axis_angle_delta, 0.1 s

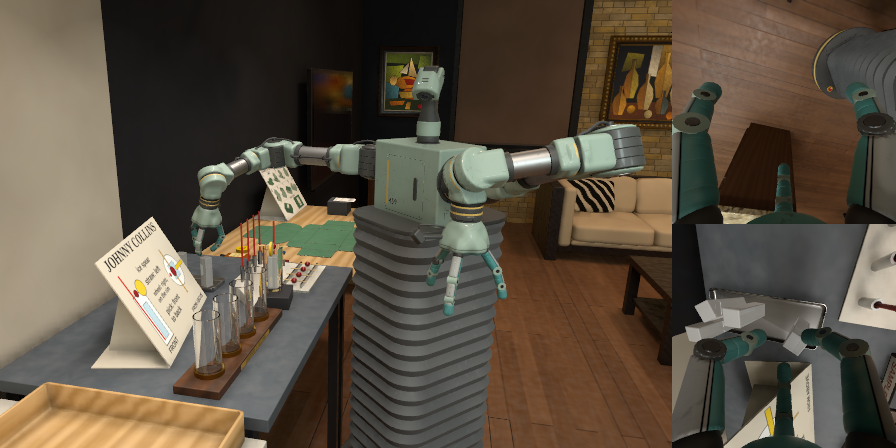R 511 -508 136, 9 -24 -97, -35 90 -26, 47, tips 0 -31 147, 27 15 147, -27 16 147. L 320 438 272, 0 0 -100, 0 -100 0, 142, tips 0 82 147, 71 -41 147, -71 -41 147. Base. Camera 1048 1115 670, -52 -81 -26, -84 54 1

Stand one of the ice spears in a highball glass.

right position: 0.1 0.0 -1.9; gripper: 4.7; index: 0.0 0.0 0.0; middle: 0.0 0.0 0.0
left position: 0.0 0.0 0.0
base: 0.0 0.0 0.0
